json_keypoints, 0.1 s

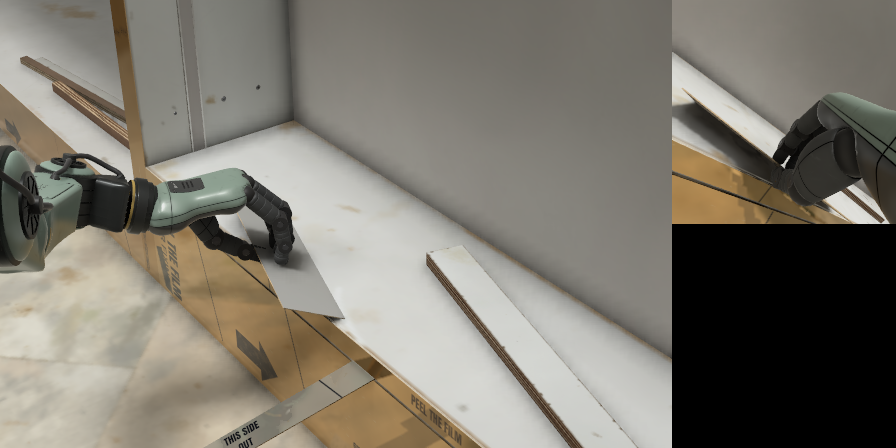R 682 -98 233, 18 -54 -83, 41 -72 56, 3, tips 20 49 146, 27 71 149, 5 71 149, -16 68 146. Camera -460 -413 974, 84 17 -51, 18 -98 -3
{"arm": {"points": [661.1, -33.6, 332.6, 677.8, -89.6, 227.1, 687.1, -106.2, 239.9], "thumb": [20.0, 48.8, 146.1], "index": [27.1, 70.7, 148.9], "middle": [5.2, 70.9, 148.8], "ring": [-16.0, 68.1, 145.8]}}

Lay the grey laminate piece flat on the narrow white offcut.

{"arm": {"points": [661.6, -35.0, 338.5, 678.8, -92.0, 233.8, 687.0, -106.5, 244.9], "thumb": [21.1, 54.4, 144.3], "index": [27.0, 65.2, 147.1], "middle": [5.2, 67.9, 147.8], "ring": [-16.0, 68.0, 145.8]}}
